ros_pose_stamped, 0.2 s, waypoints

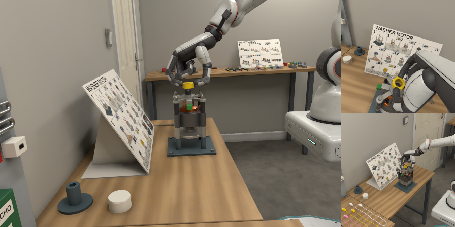R 553 1 1011, 7 33 -94, 99 -13 2, 18, tips 24 39 154, 24 93 157, 9 64 89, -14 61 79, -31 59 72. Base. Camera 599 871 1165, 2 -96 -27, -100 0 -6
pose: {position: {x: 0.5525, y: 0.0014, z: 1.0107}, orientation: {x: -0.741, y: -0.649, z: -0.138, w: 0.104}}
gripper: {position: 0.0180}
thumb: {thumb_x: 0.0245, thumb_y: 0.0393, thumb_z: 0.1542}
index: {index_x: 0.0242, index_y: 0.0932, index_z: 0.1567}
middle: {middle_x: 0.0089, middle_y: 0.0639, middle_z: 0.0887}
ring: {ring_x: -0.0141, ring_y: 0.0613, ring_z: 0.0792}
little: {little_x: -0.0311, little_y: 0.0591, little_z: 0.0718}
base: {forward: 0.0000, left: 0.0000, turn_left: 0.000}

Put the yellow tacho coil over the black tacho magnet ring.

pose: {position: {x: 0.5527, y: 0.0010, z: 1.0094}, orientation: {x: -0.740, y: -0.649, z: -0.140, w: 0.105}}
gripper: {position: 0.0031}
thumb: {thumb_x: 0.0241, thumb_y: 0.0442, thumb_z: 0.1530}
index: {index_x: 0.0246, index_y: 0.0879, index_z: 0.1551}
middle: {middle_x: 0.0089, middle_y: 0.0640, middle_z: 0.0886}
ring: {ring_x: -0.0145, ring_y: 0.0609, ring_z: 0.0793}
little: {little_x: -0.0304, little_y: 0.0588, little_z: 0.0722}
base: {forward: 0.0001, left: 0.0000, turn_left: 0.000}
